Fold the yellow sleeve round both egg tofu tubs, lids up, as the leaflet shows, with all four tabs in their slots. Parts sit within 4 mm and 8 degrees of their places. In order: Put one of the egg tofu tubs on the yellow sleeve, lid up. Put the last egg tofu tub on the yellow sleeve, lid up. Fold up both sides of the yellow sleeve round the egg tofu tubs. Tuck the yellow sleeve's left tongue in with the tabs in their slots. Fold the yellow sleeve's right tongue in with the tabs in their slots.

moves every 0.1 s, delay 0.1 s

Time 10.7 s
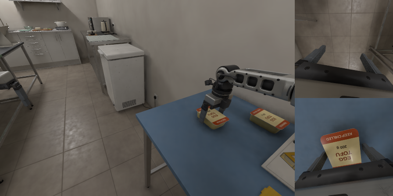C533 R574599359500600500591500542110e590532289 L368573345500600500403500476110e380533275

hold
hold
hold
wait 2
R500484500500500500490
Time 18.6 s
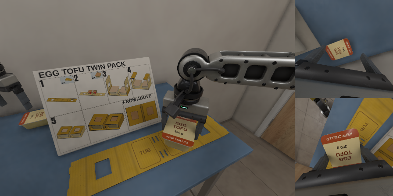C533 R525577319500600500406500534088e590520288 L371575349500600500402500522110e382533279

R500506514501475501500 L505505508500526500500
R499506513500475500500 L505505508500526500500
R499506513500475500500e493503504 L504504508500525500500
R499506513500476500500e493503504 L505504508500525500500
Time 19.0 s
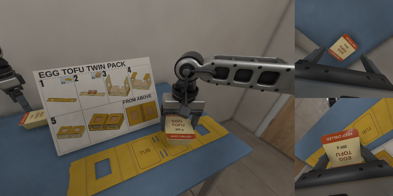C533 R525580325500600500400500496088e588523290 L373577353500600500419500558110e385534283

R499508513500478500500e493505504 L505504507500526500500
R499514509500483500500 L505505508500526500500
R500519506501489500500 L504505508500524500500
R500521503501495500500 L503502504501515500500
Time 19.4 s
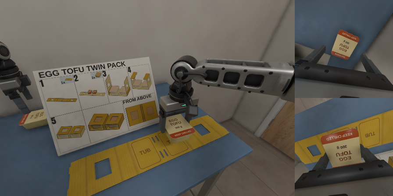C533 R524585330500600500406500465088e585526291 L375579356500600500447501585110e388534286

R500521500 L501500501
R500514499
R500507500
R500502500
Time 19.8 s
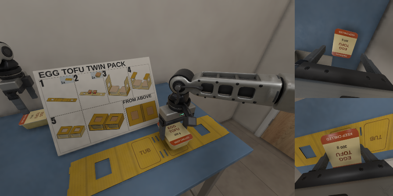C533 R524594331500600500408500460088e585530292 L376580357500600500459500591110e388534287

hold
R500499500
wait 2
R500504499
R501509499
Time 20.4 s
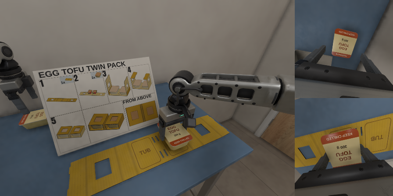C533 R524595331500600500408500461088e585530292 L376579357500600500459500591110e388534287

R501509500
R500506501500499500514
R500502500500499500512
R500501499
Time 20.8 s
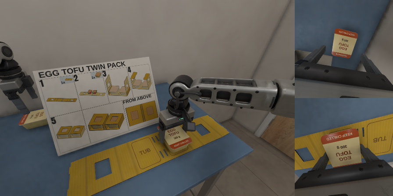C533 R524598331500600500408500460101e585532292 L376579357500600500459500591110e388534287

hold
hold
R500500500
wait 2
R500484500 L500513500
R500468500 L500526500e498507498
